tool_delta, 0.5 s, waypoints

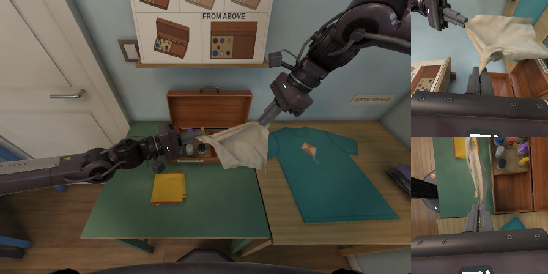R 168 299 333, -40 92 0, 0 0 100, 3. L -20 359 332, 92 5 40, 1 99 -14, 2. Base. Head 0 48. Camera 1431, 0 75 67, 100 0 0

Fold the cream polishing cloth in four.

R534478462500503500502 L521512510485504463498 B500500500
